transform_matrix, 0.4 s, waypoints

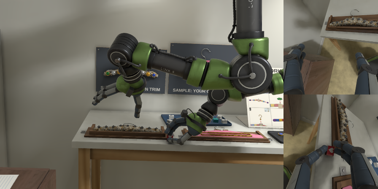R 399 95 26, 75 35 -56, 66 -46 60, 15, tips 0 -17 145, 12 15 147, -12 15 147. L 415 339 169, 65 -2 -76, -45 -82 -36, 126, tips 0 75 145, 12 -74 147, -12 -74 147. Base. Camera -402 922 422, 75 -63 -20, -64 -77 4
right matrix: 0.043 0.658 0.752 0.399 0.815 -0.458 0.354 0.095 0.577 0.598 -0.556 0.026; gripper: 0.015; thumb: 0.000 -0.017 0.145; index: 0.012 0.015 0.147; middle: -0.012 0.015 0.147
left matrix: 0.615 -0.453 0.646 0.415 -0.576 -0.817 -0.025 0.339 0.539 -0.357 -0.763 0.169; gripper: 0.126; thumb: 0.000 0.075 0.145; index: 0.012 -0.074 0.147; middle: -0.012 -0.074 0.147
base: 0.000 0.000 0.000

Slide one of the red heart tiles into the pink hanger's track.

right gripper: 0.000; thumb: 0.000 -0.010 0.143; index: 0.012 0.010 0.145; middle: -0.012 0.010 0.145
left matrix: 0.614 -0.452 0.647 0.415 -0.576 -0.817 -0.024 0.339 0.539 -0.358 -0.763 0.169
